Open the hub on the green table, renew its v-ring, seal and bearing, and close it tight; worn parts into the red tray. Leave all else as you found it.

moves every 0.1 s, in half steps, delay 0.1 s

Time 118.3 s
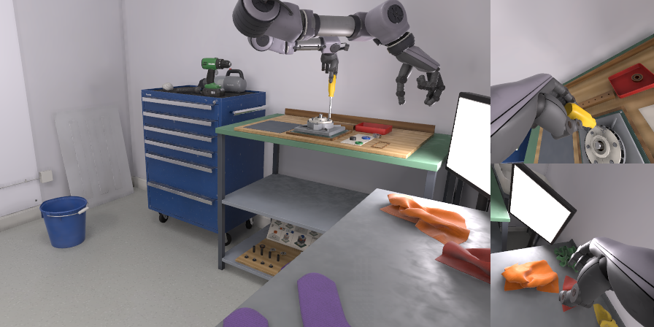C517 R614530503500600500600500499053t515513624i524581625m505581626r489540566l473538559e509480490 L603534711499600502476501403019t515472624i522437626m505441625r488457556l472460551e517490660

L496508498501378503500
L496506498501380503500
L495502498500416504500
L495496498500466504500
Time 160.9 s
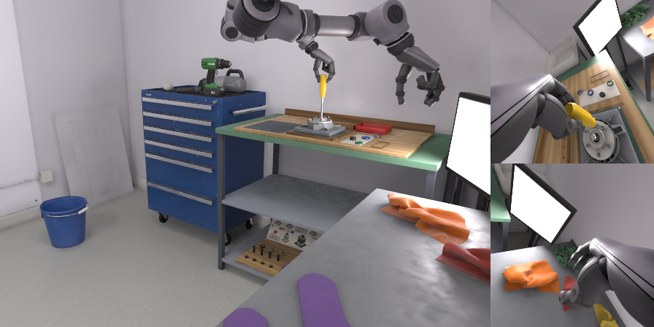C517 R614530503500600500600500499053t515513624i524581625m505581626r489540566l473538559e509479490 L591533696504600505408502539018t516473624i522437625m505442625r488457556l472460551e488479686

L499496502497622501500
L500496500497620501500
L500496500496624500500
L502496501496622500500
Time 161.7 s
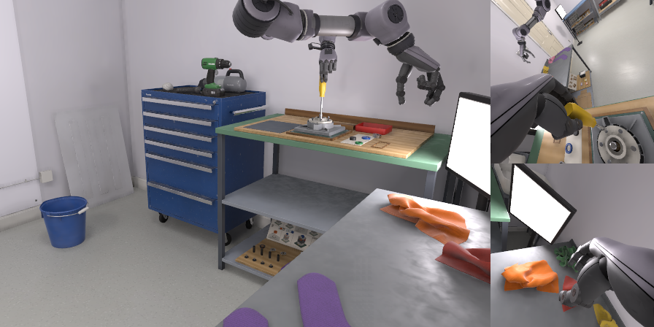C517 R614530503500600500600500499053t515513624i524581625m505581626r489540566l473538559e509480490 L591532696504600495520504598018t516473624i522437625m505441625r488457556l472460551e525477688

hold
L500502500
L499504502
L497506501501500498500
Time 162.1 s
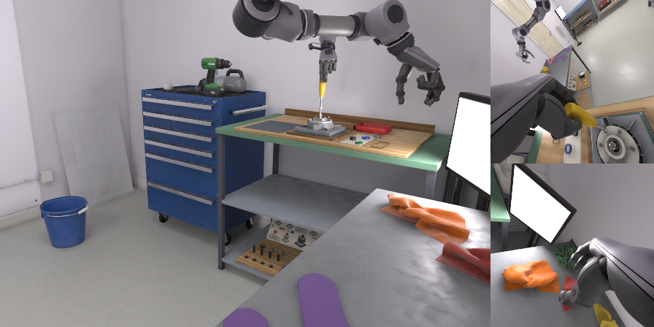C517 R614530503500600500600500499053t515513624i524581625m505581626r489540566l473538559e509479490 L591533696503600496520504598018t514472624i522437625m505441625r488457556l472460551e526477688

L498506499501492498500
L498508499500450500500
L498508499500404500500
L494506499500382500500t508462483m500512494
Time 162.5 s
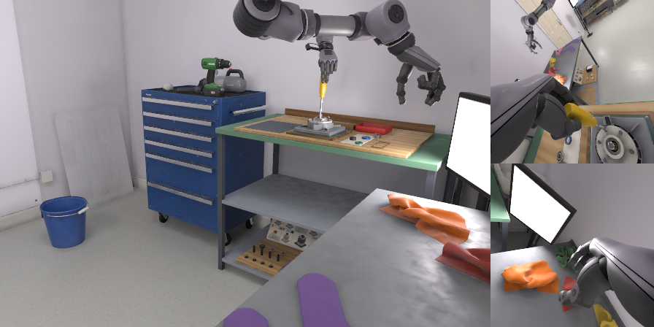C517 R615530503500600500600500499053t515513624i524581625m505581626r489540566l473538559e509479490 L591533696505600498496503600018t513472624i522437625m505441625r488457556l472460551e521477690

L497508497500378500500
L500508496499378497500
L499508497499378497500
L497508497501382498500
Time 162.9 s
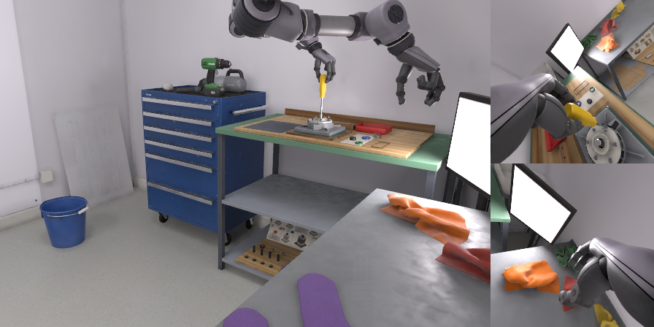C517 R614530503500600500600500499053t515513624i524581625m505581626r489540566l473538559e509479490 L591533696504600502420502560018t514472624i522437625m505441625r488457556l472460551e495475694

L500506496501380498500
L500506496501382498500
L501506498503378499500
L501506498503376499500
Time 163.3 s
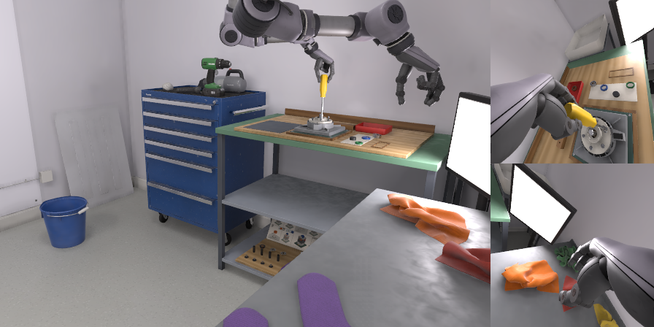C517 R614530503500600500600500499053t515513624i524581625m505581626r489540566l473538559e509480490 L591533696502600504402502479018t514472624i522437625m505441625r488457556l472460551e487484675

L499508497502374501500
L498506499504378502500
L498506499504376502500
L499506497504376502500
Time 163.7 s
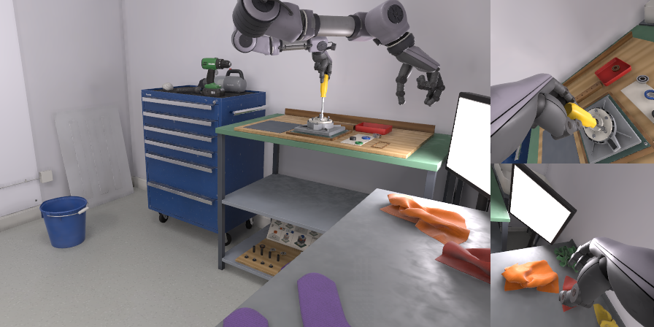C517 R614530503500600500600500499053t515513624i524581625m505581626r489540566l473538559e509480490 L591533696498600504456503410018t514472624i522437625m505441625r488457556l472460551e501492649

L498506499501378503500
L498506499501376503500
L496506498501382503500
L496506498501420503500
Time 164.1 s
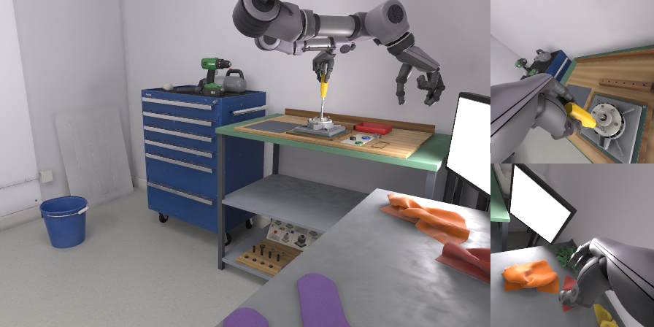C517 R614530503500600500600500499053t515513624i524581625m505581626r489540566l473538559e509480490 L591533696495600501542503409018t514472624i522437625m505441625r488457556l472460551e524490645

L496506498500466504500
hold
hold
L498500499
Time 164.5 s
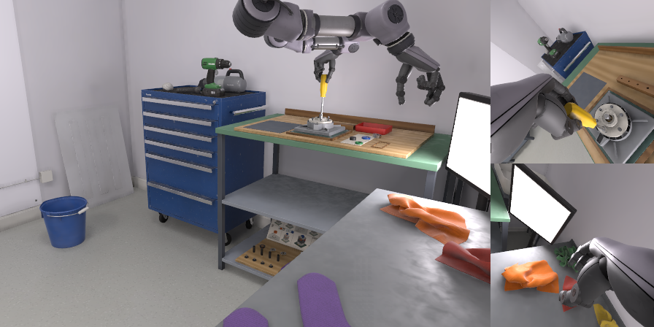C517 R614530503500600500600500499053t515513624i524581625m505581626r489540566l473538559e509479490 L591533696494600500563503422018t515472624i522437625m505441625r488457556l472460551e533488648

L498496499500508500500
L500496500500550500500
L501498498500594500500
L497500497500616500500
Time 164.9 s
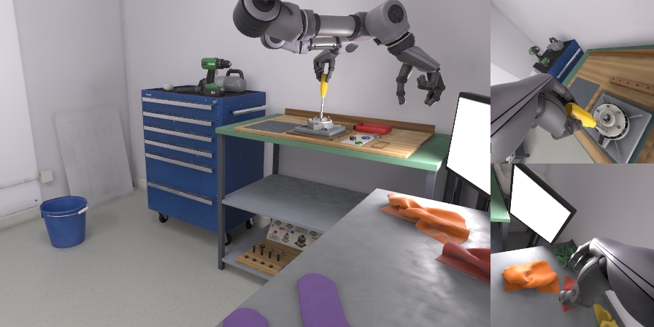C517 R614530503500600500600500499053t515513624i524581625m505581626r489540566l473538559e509480490 L591532696494600501542503409018t515472624i522437625m505441625r488457556l472460551e530489647

L498498499500620500500
L500498500501622498500
L500498500501624498500
L500498500501622498500
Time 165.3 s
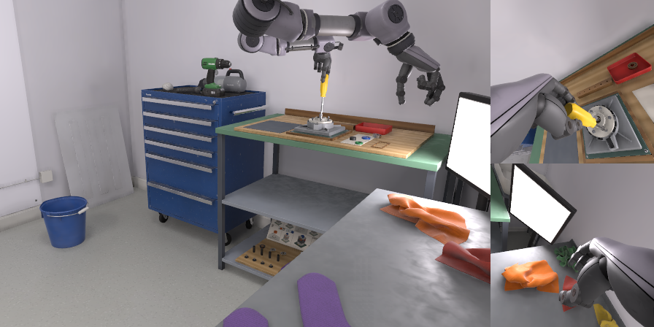C517 R614530503500600500600500499053t515513624i524581625m505581626r489540566l473538559e509479490 L591532696496600505456502410018t515472624i522437625m505441625r488457556l472460551e507492646

L502498501499622497500
L500498500497622497500
L497496501497624497500
L497496501498618499500
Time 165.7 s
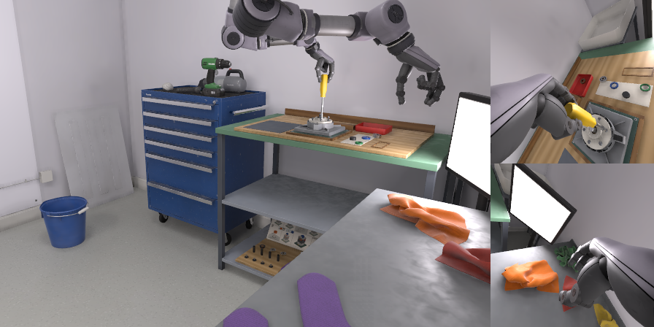C517 R614530503500600500600500499053t515513624i524581625m505581626r489540566l473538559e509479490 L591533696501600506402502478018t515472624i522437625m505441625r488457556l472460551e489488666

L500496500498616499500
L499496502496620498500
L498498504496620500500
L499496502496624500500t508462483m500511495
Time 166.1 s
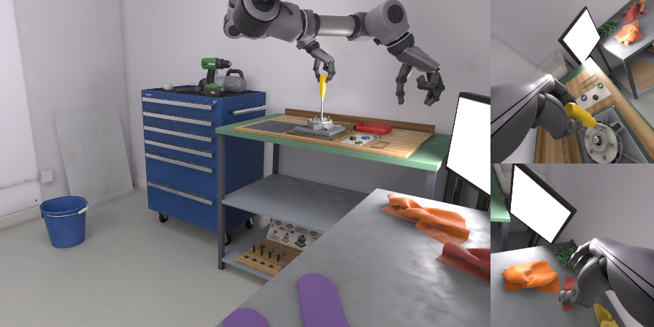C517 R614530503500600500600500499053t515513624i524581625m505581626r489540566l473538559e509479490 L591533696505600504420502560018t515473624i522437625m505441625r488457556l472460551e490476691

L500496500496620500500
L500496500497622501500
L502496501497618501500
L501496498497580503500
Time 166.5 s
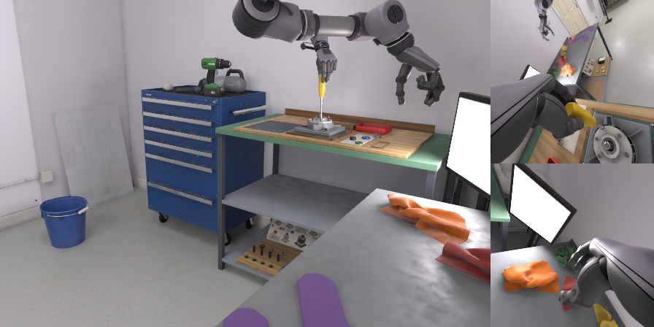C517 R614530503500600500600500499053t515513624i524581625m505581626r489540566l473538559e509480490 L590532696506600498496502600018t518473624i522437625m505443624r488457556l472460551e513476693

L501496498498532504500t503461483m500509496
hold
hold
hold
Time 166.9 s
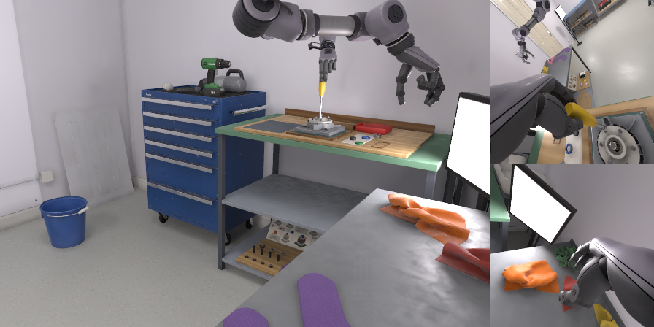C517 R614530503500600500600500499053t515513624i524581625m505581626r489540566l473538559e509480490 L591532696504600496520504598018t517473624i522437625m505442625r488457556l472460551e525477688

L500502500502500501500
L499504502503500499500
L500506500
L498508499500492500500
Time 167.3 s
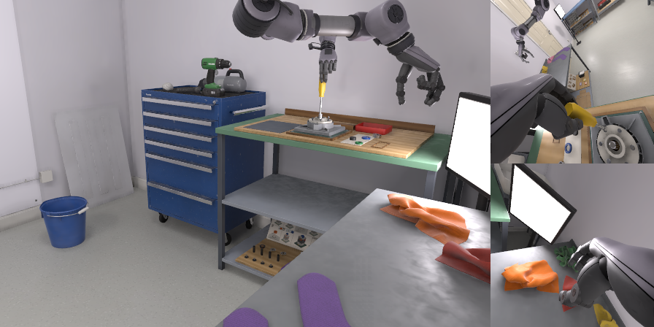C517 R614530503500600500600500499053t515513624i524581625m505581626r489540566l473538559e509479490 L591533696504600497520502598018t517473624i522437625m505442625r488457556l472460551e525477688

L498508499502450501500
L498508499502404501500
L495508498500382500500
L497508497499380497500
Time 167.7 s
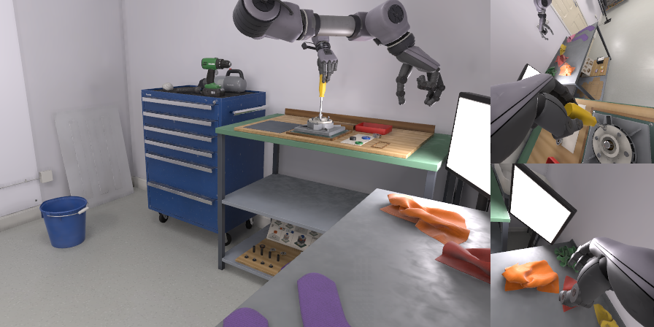C517 R614530503500600500600500499053t515513624i524581625m505581626r489540566l473538559e509479490 L591533696504600500474501597018t516473624i522437625m505442625r488457556l472460551e514476692

L497508497499378497500
L497508497499376497500
L499508497501378498500
L499508497501378498500
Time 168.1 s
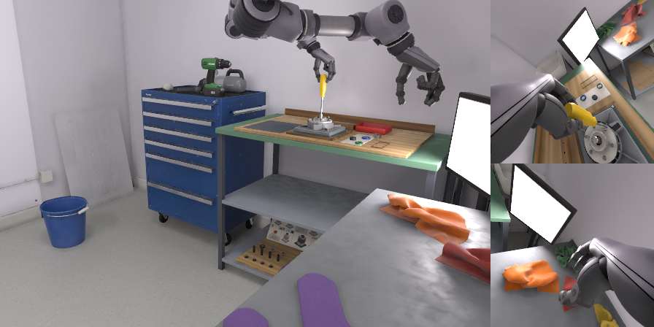C517 R614530503500600500600500499053t515513624i524581625m505581626r489540566l473538559e509479490 L591533696503600504409501541018t516473624i522437625m505442625r488457556l472460551e492476692

L499506497501378498500
L499506497503374499500
L501506498502376501500
L501506498502378501500
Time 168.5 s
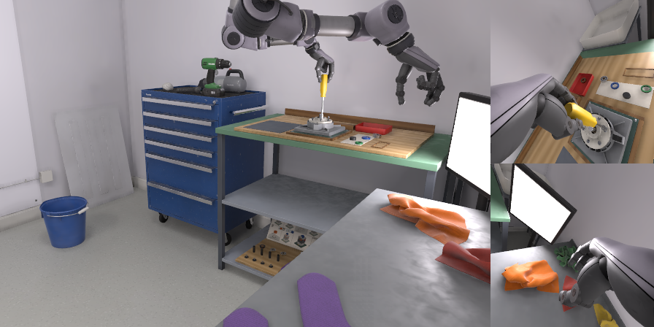C517 R614530503500600500600500499053t515513624i524581625m505581626r489540566l473538559e509480490 L591533696499600504411502455018t516472624i522437625m505442625r488457556l472460551e490488666

L498506499504376502500t504462483i498526489m500510495
L499506497504376502500
L499506497502376501500
L498506499501378503500
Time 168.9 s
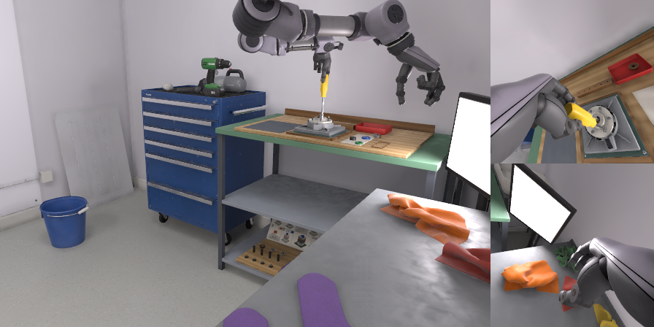C517 R614530503500600500600500499053t515513624i524581625m505581626r489540566l473538559e509480490 L591533696497600502480502402018t515472624i522437625m505441625r488457556l472460551e507492646

L498506499501378503500
L496506498501386503500
L496506498500428504500
hold
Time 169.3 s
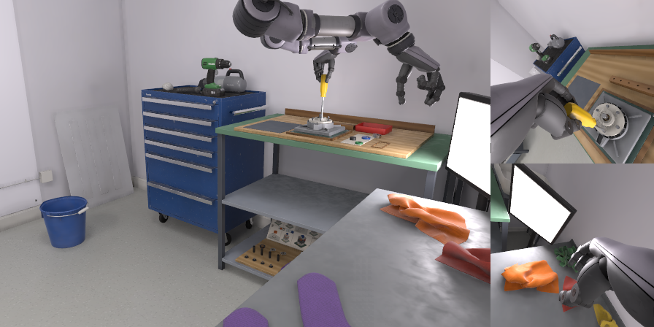C517 R614530503500600500600500499053t515513624i524581625m505581626r489540566l473538559e509480490 L591533696496600499559502419018t514472624i522437626m505441625r488457556l472460551e530489647

L496506498499496502500
hold
hold
L499500497
L499496497500508500500
